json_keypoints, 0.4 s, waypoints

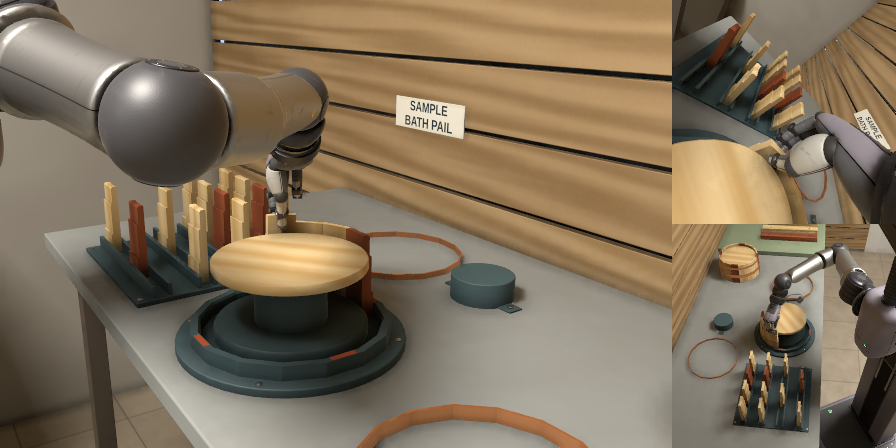R 347 -285 118, 5 4 -100, 78 62 6, 3, tips 12 30 104, 19 46 105, 6 46 106, -8 36 47. Base. Camera -395 -772 380, 84 46 -29, 48 -88 0
{"arm": {"points": [340.8, -289.8, 238.0, 337.5, -292.7, 117.5, 355.9, -278.2, 118.9], "thumb": [12.1, 29.8, 104.4], "index": [19.3, 45.8, 104.8], "middle": [6.3, 46.0, 105.7], "ring": [-8.2, 36.4, 46.6]}, "base": [0.0, 0.0, 0.000]}

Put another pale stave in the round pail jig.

{"arm": {"points": [339.6, -288.6, 232.2, 338.3, -291.4, 111.8, 354.0, -279.1, 113.0], "thumb": [12.1, 30.8, 103.9], "index": [19.4, 45.8, 104.4], "middle": [6.3, 45.5, 105.2]}, "base": [-0.2, -0.1, 0.000]}
